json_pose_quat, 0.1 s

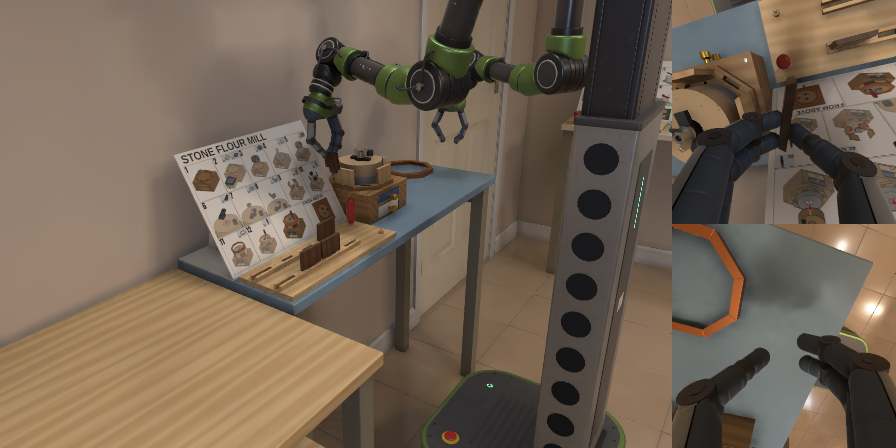R 435 -357 962, 0 0 -100, -93 -38 0, 26, tips 0 -22 146, 12 20 147, -12 21 147. L 526 158 1025, -12 -8 -99, 31 95 -11, 3, tips 0 11 145, 12 -9 147, -12 -10 146. Base. Camera -343 1232 1387, 57 -73 -38, -79 -61 -3
{"right": {"position": [0.435, -0.357, 0.962], "rotation": [0.001, 0.830, -0.557, 0.001], "gripper": 0.026, "thumb": [0.000, -0.022, 0.146], "index": [0.012, 0.020, 0.147], "middle": [-0.012, 0.021, 0.147]}, "left": {"position": [0.526, 0.158, 1.025], "rotation": [0.052, -0.159, -0.985, 0.048], "gripper": 0.003, "thumb": [0.000, 0.011, 0.145], "index": [0.012, -0.009, 0.147], "middle": [-0.012, -0.010, 0.146]}, "base": [0.000, 0.000, 0.000]}

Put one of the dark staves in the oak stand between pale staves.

{"right": {"thumb": [0.000, -0.023, 0.145], "index": [0.012, 0.021, 0.147], "middle": [-0.012, 0.022, 0.147]}, "left": {"position": [0.561, 0.088, 1.024], "rotation": [0.056, -0.333, -0.938, 0.081], "gripper": 0.000, "thumb": [0.000, 0.002, 0.142], "index": [0.012, 0.000, 0.143], "middle": [-0.012, -0.003, 0.144]}}
